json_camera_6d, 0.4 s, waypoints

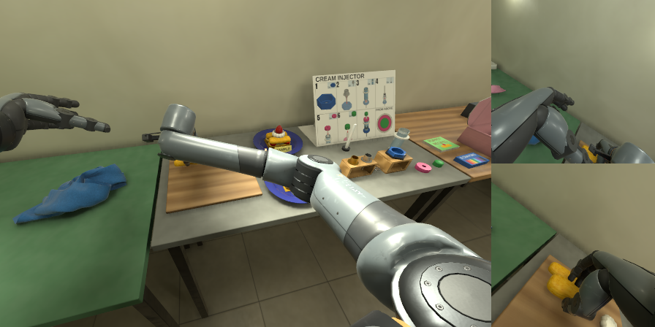R -206 -20 695, -1 77 64, -20 -63 75, 30, tips 17 23 123, 26 71 125, 6 70 125, -13 40 65. L -309 -88 380, 45 -5 89, 83 39 -40, 96, tips 17 13 122, 29 -106 123, 6 -107 125, -18 -107 121. Base. Head -23 39. Camera 503, 0 -78 -63
{"right": {"position": [-0.206, -0.020, 0.695], "rotation": [-0.980, 0.119, -0.158, -0.197, -0.626, 0.754], "gripper": 0.030, "thumb": [0.017, 0.023, 0.123], "index": [0.026, 0.071, 0.125], "middle": [0.006, 0.070, 0.125], "ring": [-0.013, 0.040, 0.065]}, "left": {"position": [-0.309, -0.088, 0.380], "rotation": [0.325, -0.920, -0.219, 0.832, 0.389, -0.395], "gripper": 0.096, "thumb": [0.017, 0.013, 0.122], "index": [0.029, -0.106, 0.123], "middle": [0.006, -0.107, 0.125], "ring": [-0.018, -0.107, 0.121]}, "base": [0.000, 0.000, 0.000], "head": [-0.406, 0.683]}

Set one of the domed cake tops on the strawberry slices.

{"right": {"position": [-0.130, -0.031, 0.682], "rotation": [-0.979, 0.124, -0.164, -0.206, -0.626, 0.752], "gripper": 0.029, "thumb": [0.017, 0.024, 0.123], "index": [0.026, 0.070, 0.124], "middle": [0.006, 0.069, 0.125], "ring": [-0.013, 0.040, 0.065]}, "left": {"position": [-0.308, -0.089, 0.380], "rotation": [0.326, -0.919, -0.219, 0.832, 0.390, -0.394], "gripper": 0.096, "thumb": [0.017, 0.013, 0.122], "index": [0.029, -0.106, 0.124], "middle": [0.006, -0.107, 0.125], "ring": [-0.018, -0.107, 0.121]}, "base": [0.000, 0.000, 0.000], "head": [-0.407, 0.683]}
